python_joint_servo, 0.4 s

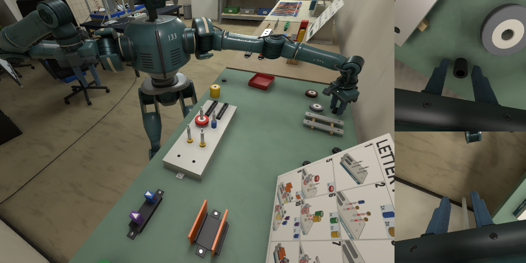R joints 131 69 -93 127 -55 108 -116, 288 -264 242, 0 1 -100, 1 100 1, 33. L joints 86 60 -94 22 -92 76 -135, 457 729 21, 4 21 -98, -99 16 -1, 38. Torso joints 285. Base. Camera 942 -17 542, -70 14 -70, 23 97 -5
right.servo_j([2.288, 1.202, -1.622, 2.217, -0.963, 1.884, -2.025])
right.gripper.move(0.033)
left.servo_j([1.502, 1.044, -1.639, 0.392, -1.613, 1.329, -2.363])
left.gripper.move(0.038)
torso.move(0.285)
base.move(0.000, 0.000, 0.000)

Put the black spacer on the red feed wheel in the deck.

left.servo_j([1.497, 1.043, -1.637, 0.391, -1.610, 1.325, -2.364])
